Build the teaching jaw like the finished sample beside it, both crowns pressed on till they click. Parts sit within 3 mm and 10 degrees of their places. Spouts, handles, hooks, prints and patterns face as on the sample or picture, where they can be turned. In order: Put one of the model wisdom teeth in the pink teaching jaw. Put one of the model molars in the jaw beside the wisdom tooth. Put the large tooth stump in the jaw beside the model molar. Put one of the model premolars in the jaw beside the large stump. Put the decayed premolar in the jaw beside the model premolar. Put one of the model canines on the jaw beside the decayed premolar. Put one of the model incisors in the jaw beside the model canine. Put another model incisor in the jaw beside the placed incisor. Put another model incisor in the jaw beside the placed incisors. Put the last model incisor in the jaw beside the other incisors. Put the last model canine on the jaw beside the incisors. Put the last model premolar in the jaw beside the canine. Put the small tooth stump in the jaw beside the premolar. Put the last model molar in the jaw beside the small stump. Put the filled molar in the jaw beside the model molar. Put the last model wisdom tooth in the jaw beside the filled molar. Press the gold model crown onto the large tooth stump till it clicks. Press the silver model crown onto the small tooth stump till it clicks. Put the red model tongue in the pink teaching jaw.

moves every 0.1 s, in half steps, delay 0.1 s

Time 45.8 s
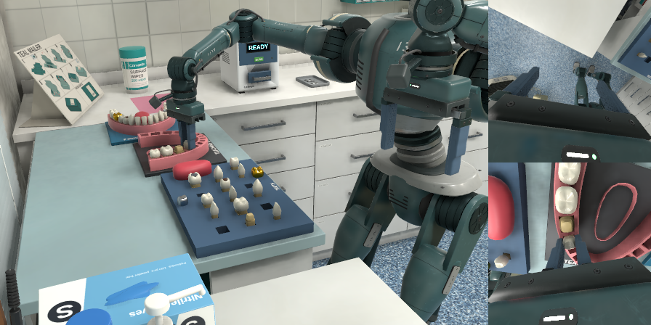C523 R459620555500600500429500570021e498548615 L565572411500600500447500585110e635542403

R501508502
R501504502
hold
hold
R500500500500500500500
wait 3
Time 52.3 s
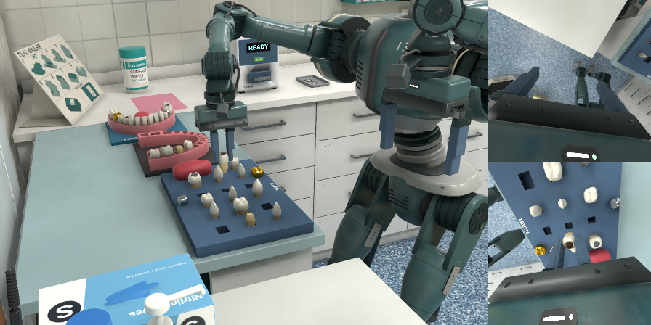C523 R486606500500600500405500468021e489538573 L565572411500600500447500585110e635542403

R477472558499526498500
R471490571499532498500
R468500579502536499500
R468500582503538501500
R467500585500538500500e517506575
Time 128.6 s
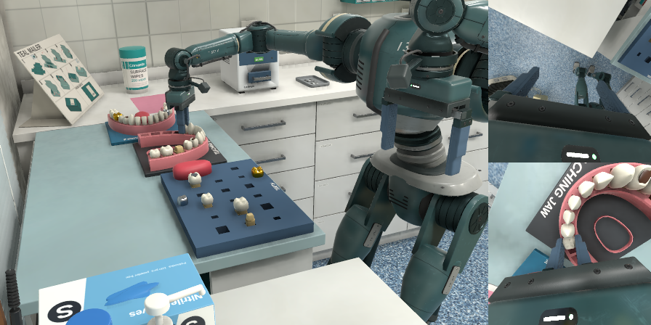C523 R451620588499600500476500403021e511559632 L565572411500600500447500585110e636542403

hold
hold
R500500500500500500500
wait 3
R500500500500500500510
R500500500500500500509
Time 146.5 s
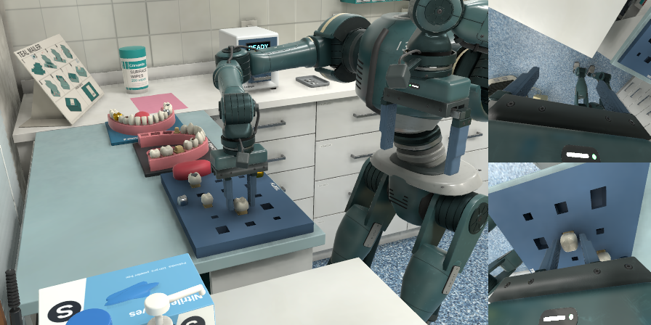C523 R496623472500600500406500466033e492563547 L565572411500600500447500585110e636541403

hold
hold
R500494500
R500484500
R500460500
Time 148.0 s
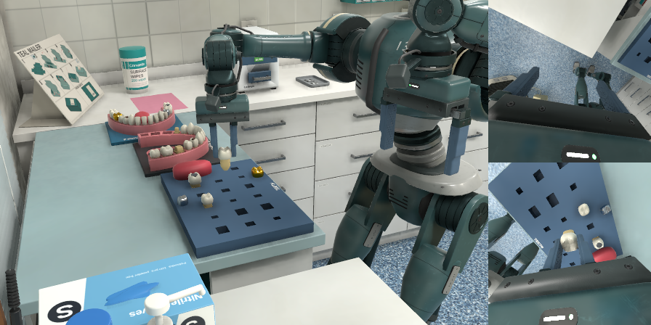C523 R486600491499600500400499495028e487553563 L565572411500600500447500585110e636541403

R456500586500540500500
R456500586500540500500
R458500585500538500500
R458500585502538499500
R458500585502538499500
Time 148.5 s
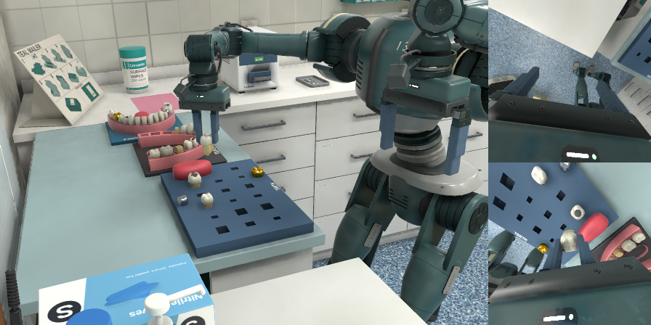C523 R475600514500600500405500530028e487554585 L565572411500600500447500585110e636541403

R458500585500540500500e517496568
R458500585500540500500
R457500588500538500500
R456500586500538500500
R458500585500538500500
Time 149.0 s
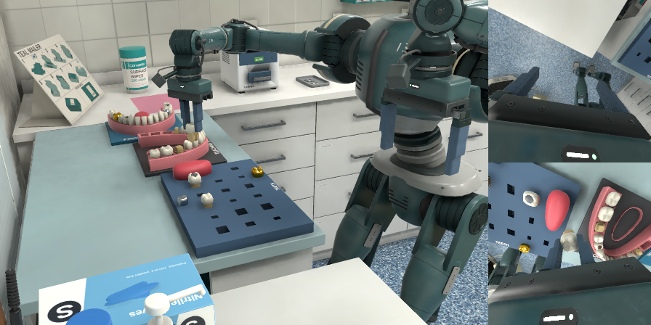C523 R464600537500600500421500562028e492554604 L565572411500600500447500585110e636541403

R458500585502538499500
R458500585502540499500
R458500585501540502500
R456500586501540502500
R456500586500538500500
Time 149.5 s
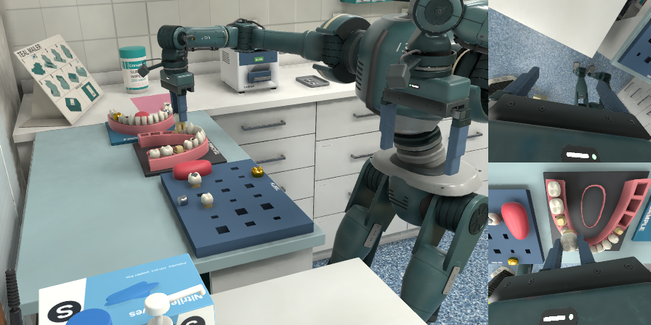C523 R454600557500600500445500584028e498556616 L565572411500600500447500585110e636541403

R458500585500538500500
R460500584500538500500
R460500581501536502500
R462500576503534501500e511496512
R469502560502528499500e506496506
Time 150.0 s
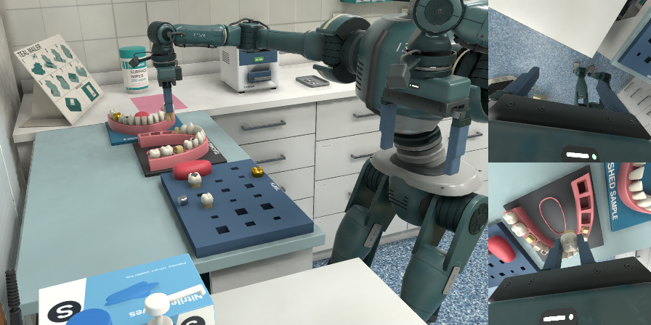C523 R442601581500600500480500598028e503557623 L565572411500600500447500585110e636541403

R479504544500520500500e505496504
R487510526501512502500
R493510513
R497510504
R500508500
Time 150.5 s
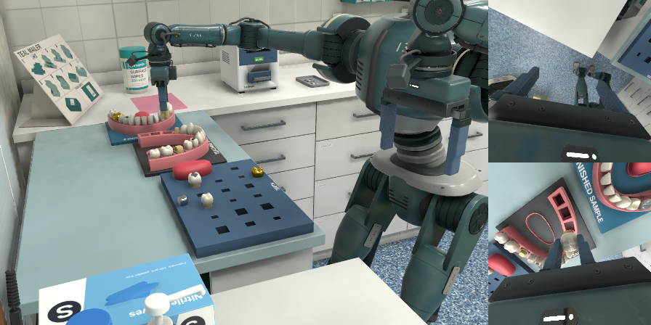C523 R438602589500600500493500600028e504556624 L565572411500600500447500585110e636541403

hold
R502502499
R500502500
hold
hold
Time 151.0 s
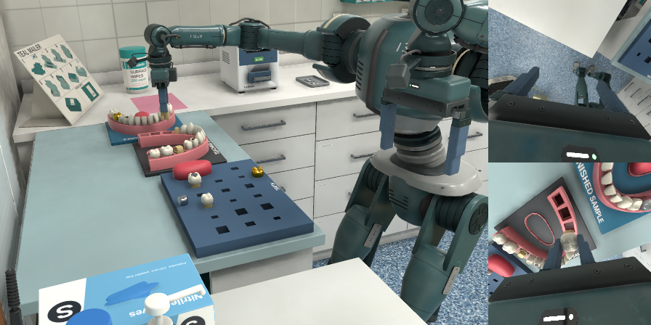C523 R438603589500600500493500600028e504556624 L565572411500600500447500585110e636541403

hold
R502508499
R502516499500502500500
R501528502
R501538502
R500544500
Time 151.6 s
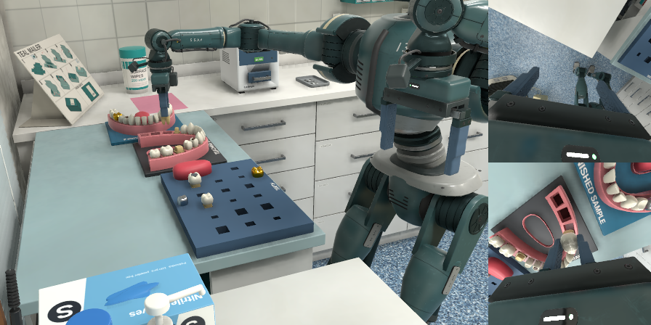C523 R438608589500600500494500600028e504557624 L565572411500600500447500585110e636541403

R500546500
R500542500
R500536500
R500528500
R500526500
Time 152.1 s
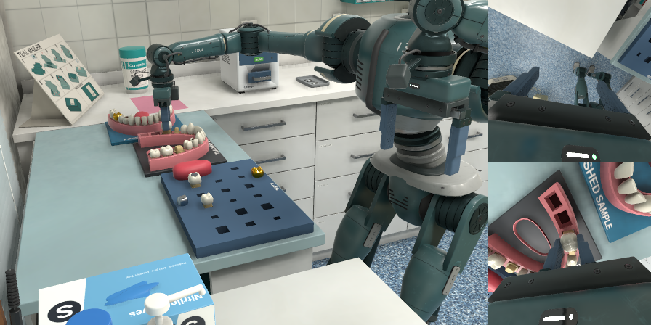C523 R438618589500600500494500600028e504559625 L565572411500600500447500585110e636541403

R498522501
R500518500
hold
hold
R498508501
R498504501
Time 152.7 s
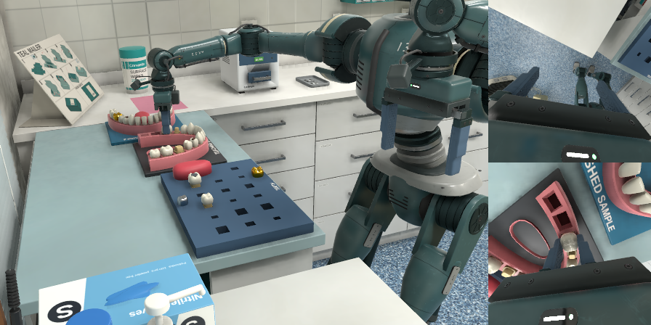C523 R438620589500600500494500600028e504560624 L565572411500600500447500585110e636541403

hold
hold
R500500500
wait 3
R498500501500500500513
hold
hold
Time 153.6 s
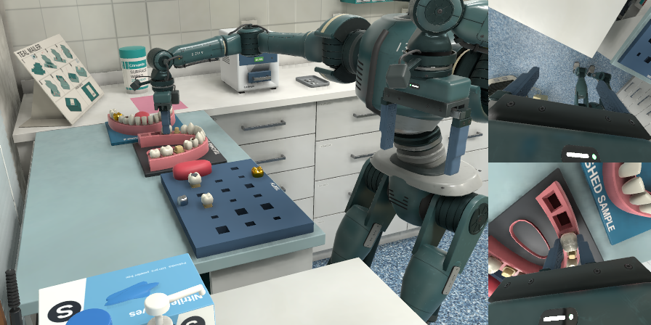C523 R438620589500600500494500600032e504560624 L565572411500600500447500585110e636541403

hold
hold
R502496499
R502486499
R500466500
R501446497
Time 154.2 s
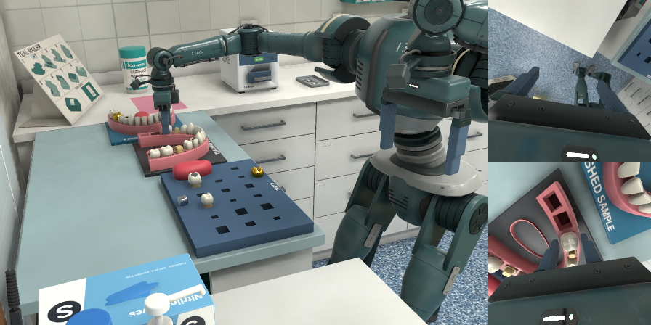C523 R438619589500600500494500600041e504560625 L565572411500600500447500585110e636541403

R505448488500504500500
R508462477499510498500
R514480456499520498500
R521494438500528500500
R528500423500534500500
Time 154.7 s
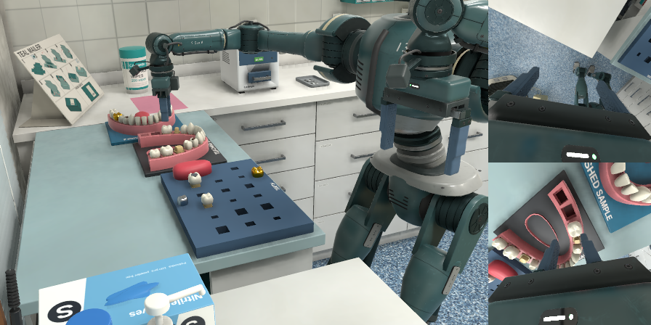C523 R440609584500600500502500600041e503558624 L565572411500600500447500585110e636541403

R531500415500538500500
R532500409499540498500
R532500409499540498500
R531500407500540500500
R531500407500540500500e475494454
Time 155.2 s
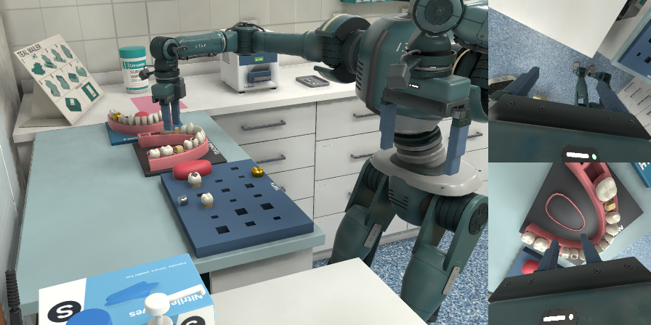C523 R448609563500600500535500594041e499558617 L565572411500600500447500585110e636541403

R532502409500542500500e472494449
R532500409500542500500e475492447
R532500409499540498500
R532498409499540498500
R532498409500542500500
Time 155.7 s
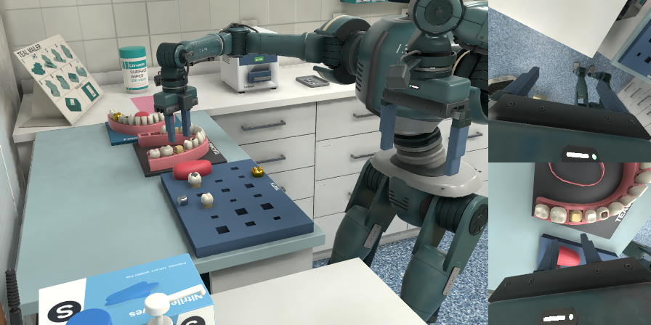C523 R455609541500600500563500578041e492557604 L565572411500600500447500585110e635542403

R533502411500542500500
R531502412500540500500
R529504416500538500500
R526508426500532500500
R521514443500526500500
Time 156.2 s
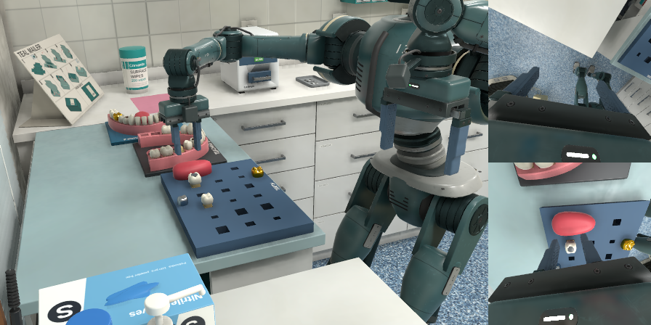C523 R464609516500600500588500547041e487557586 L565572411500600500447500585110e635542403

R512518464500516500500
R506522483500508500500
R503520494
R501516497
R499508498498500501500
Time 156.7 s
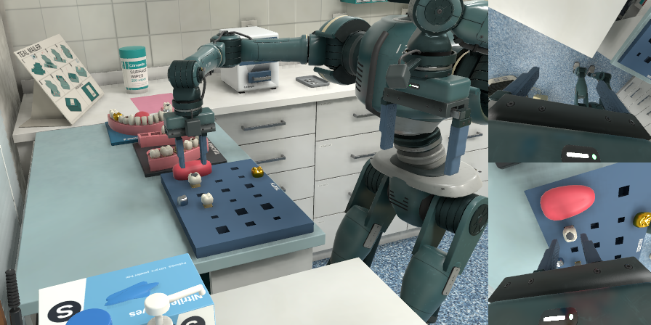C523 R467614507500600501594500535041e486559578 L565572411500600500447500585110e635542403

R500504500
hold
hold
R500506500
R502516499
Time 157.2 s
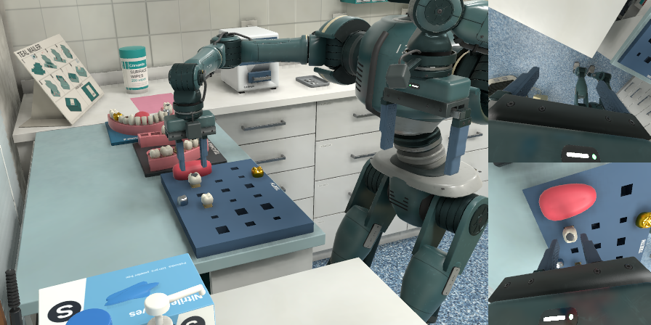C523 R467615506500600500594500535041e486559579 L565572411500600500447500585110e635542403

R502532499
R502540499
R502534499
R500522500
R500512500
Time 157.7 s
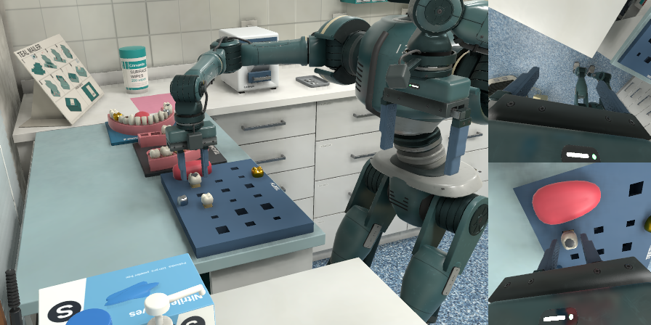C523 R468622506500600500594500535041e486562578 L565572411500600500447500585110e635542403

hold
hold
hold
R500498500500500500460
hold
R500500500
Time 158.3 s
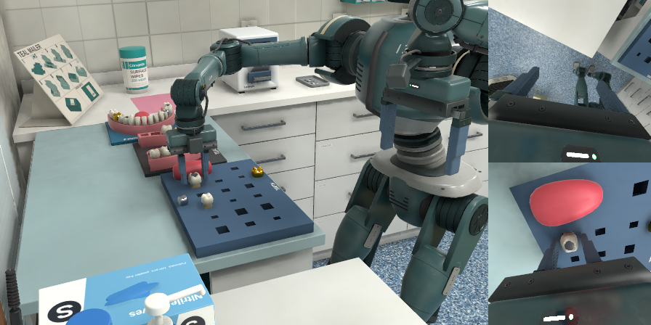C523 R468623506500600500594500535039e486563578 L565572411500600500447500585110e635542403

hold
hold
hold
R500498500
R500492500
R500472500
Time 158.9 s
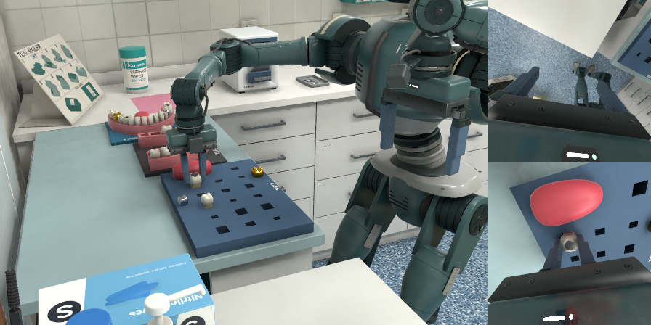C523 R468623506500600500594500535029e486563578 L565572411500600500447500585110e635542403

R500448500
R498428501
R498416505500498500500
R493424516502492499500
R487440530499486498500
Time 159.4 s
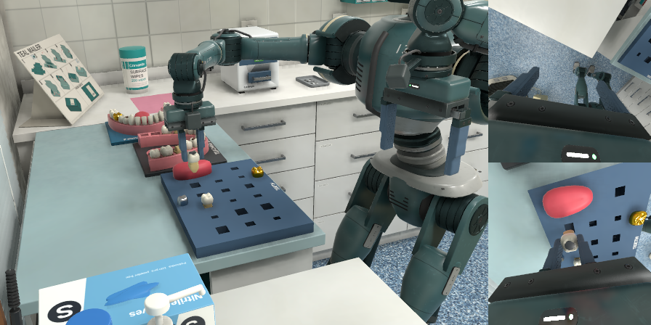C523 R467607507499600500593501536029e486557579 L565572411500600500447500585110e635542403

R478464547499478498500
R470484562500470500500
R466496571500464500500e508496555
R464500575500462500500e510494556
R465500577500460500500
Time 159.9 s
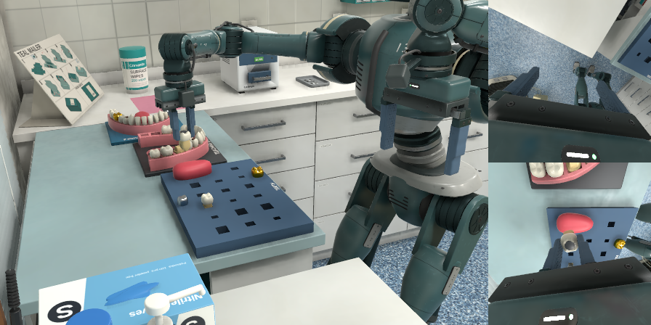C523 R460600522500600500582500558029e488554589 L565572411500600500447500585110e635541403

R463502578501460502500
R463498578501462502500
R464500579500462500500
R463500578500460500500
R461502579500460500500
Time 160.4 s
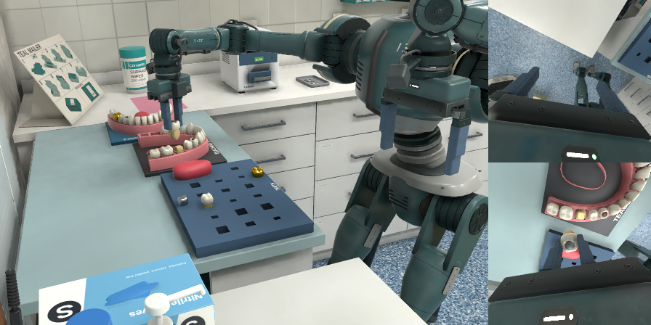C523 R451600542500600500557500582029e491554603 L565572411500600500447500585110e636541403

R463500578501460502500
R464500579501460502500
R464498579500460500500
R463500578500460500500
R462500576501460502500
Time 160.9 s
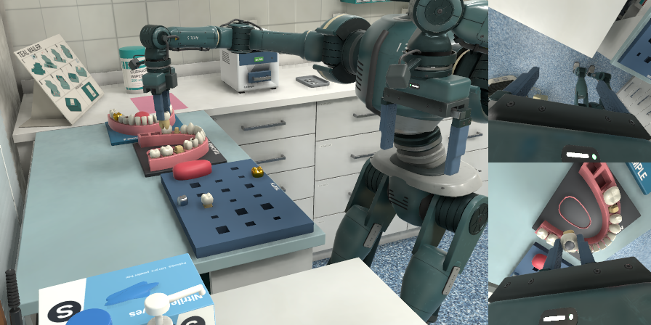C523 R441600563501600500524500597029e496556612 L565572411500600500447500585110e636541403

R465500577501462502500
R465500577500462500500
R467500573500464500500
R470502562501468502500
R476502548501474502500
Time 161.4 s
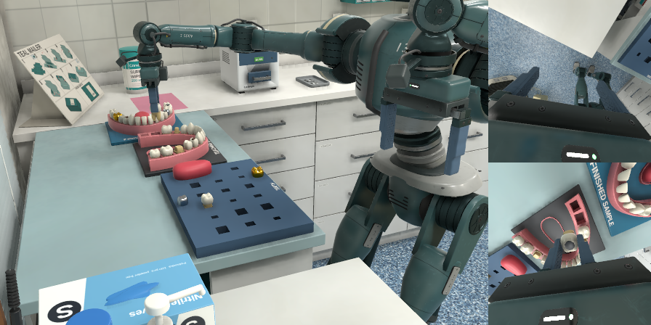C523 R432600582500600500490500600029e498556616 L565572411500600500447500585110e636541403

R485506531500482500500
R493510516
R497512506
R498510501501498502500
R500506500
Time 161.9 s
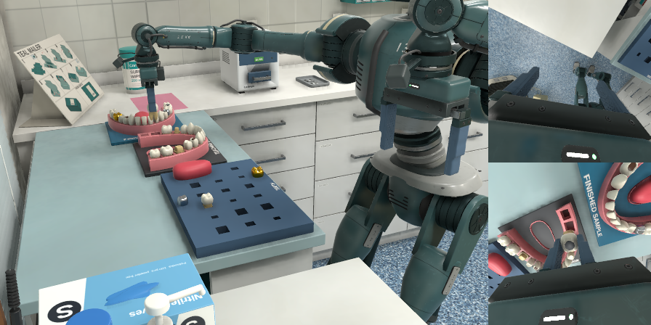C523 R429602588500600500480500598029e498557616 L565572411500600500447500585110e636541403

R502504499500500500500
hold
hold
hold
R500508500
R500516500
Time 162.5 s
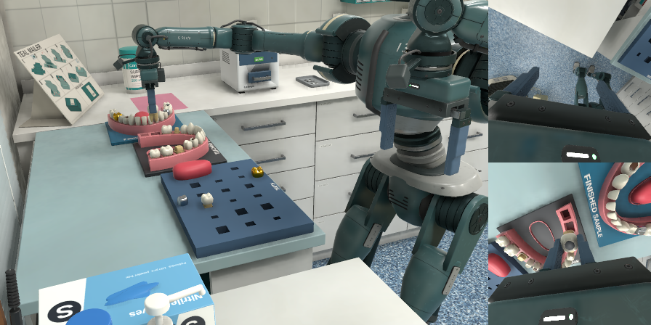C523 R429603588500600500479500598029e498557616 L565572411500600500447500585110e636541403

R501528502
R501538502e504502503
R500546500
R499546498
R500542500
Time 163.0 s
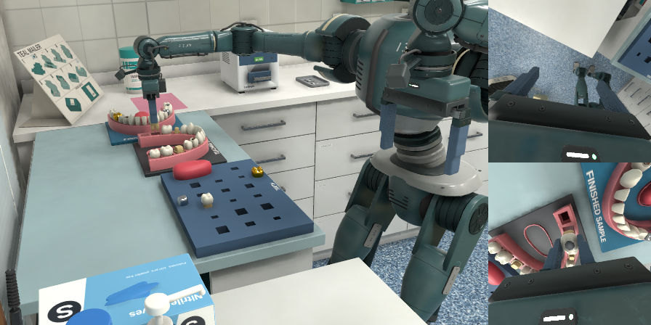C523 R429613588500600500479500598029e498558617 L565572411500600500447500585110e636541403

R500536500
R500528500
R501526502
R501524502
R500518500
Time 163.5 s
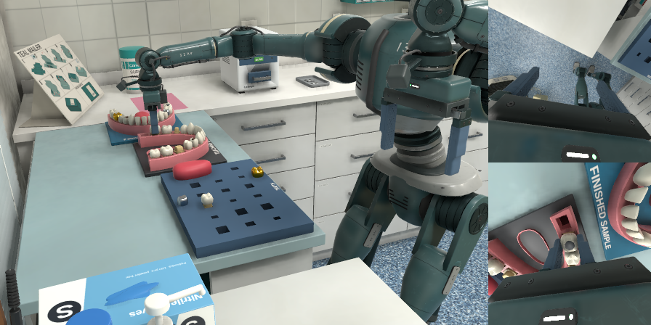C523 R429620588500600500479500598029e498561617 L565572411500600500447500585110e636541403

R501514502
hold
R501510502
R501506502
R501504502
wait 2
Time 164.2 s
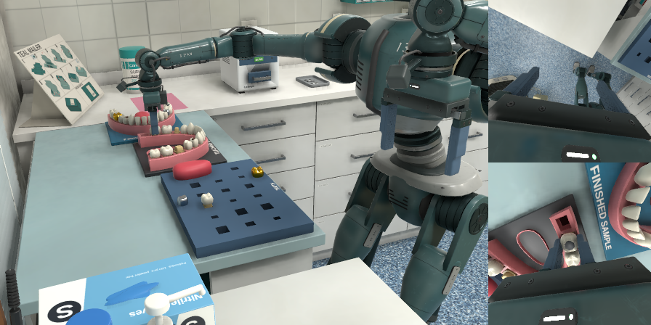C523 R429620588500600500479500598028e498561617 L565572411500600500447500585110e636541403

R500500500500500500500
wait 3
R500500500500500500510
R500500500500500500509
hold
hold
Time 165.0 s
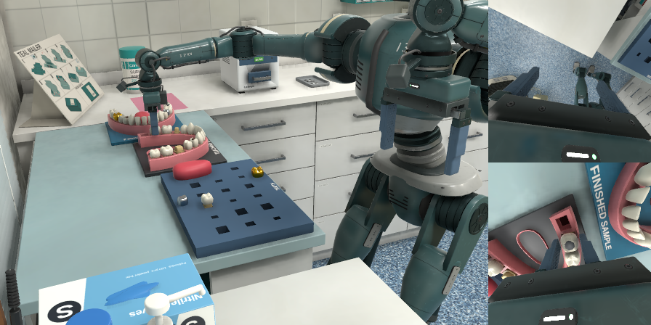C523 R429620588500600500479500598037e498561617 L565572411500600500447500585110e636541403

R500498500
R500492500
R502478499
R502456499
R503444494500502500500
R510454481499506498500
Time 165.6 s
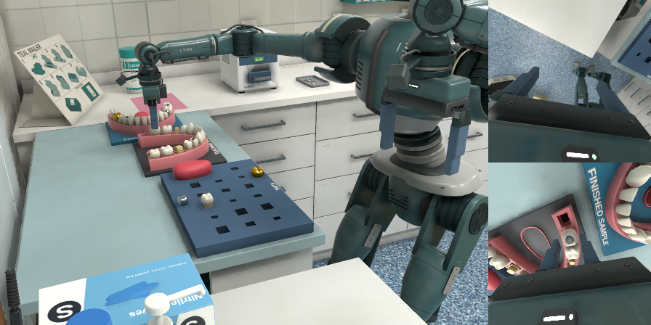C523 R430614588499600500479500598037e499560617 L565572411500600500447500585110e636541403

R515472462499514498500
R525488438500524500500
R535496419502530499500
R544500405501536497500
R546502397499538498500
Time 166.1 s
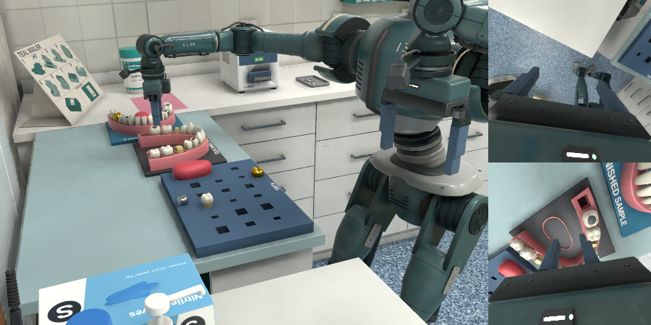C523 R436608574500600501498499600037e498558616 L565572411500600500447500585110e636541403

R548502393500540500500
R547500394500542500500e480496461
R547500394500542500500e477494454
R547500394499540498500e478494448
R548502393499540498500
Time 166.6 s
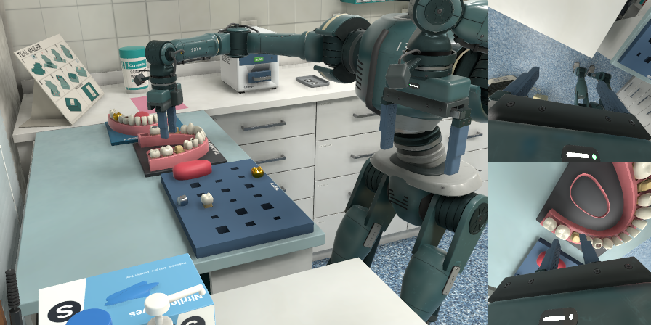C523 R448608546500600501534500594037e493558607 L565572411500600500447500585110e636541403

R547500394500542500500
R547498394500542500500
R547500394500542500500
R547500394500540500500
R547500394500540500500
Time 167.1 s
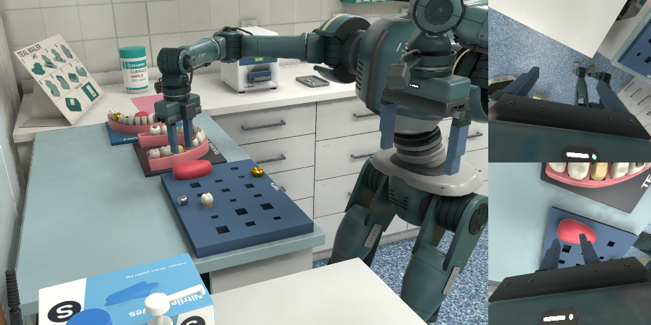C523 R460609518500600501566500575037e488557590 L565572411500600500447500585110e636541403

R547500394500540500500
R546500397498540501500
R545502400498540501500
R543504408499536498500
R536510421499530498500
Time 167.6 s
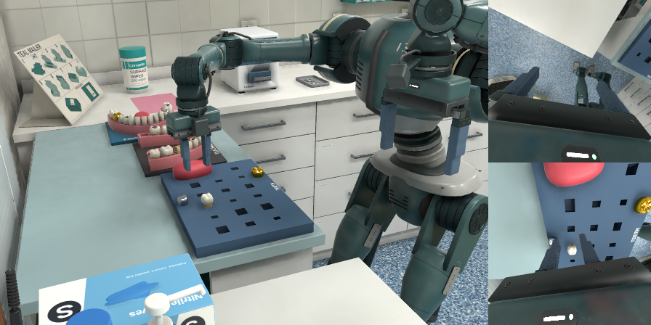C523 R472609491500600500588500548037e487557566 L565572411500600500447500585110e636541403

R525516443500522500500
R516522466498514501500
R507520484498506501500
R502518495500502500500
R499512498
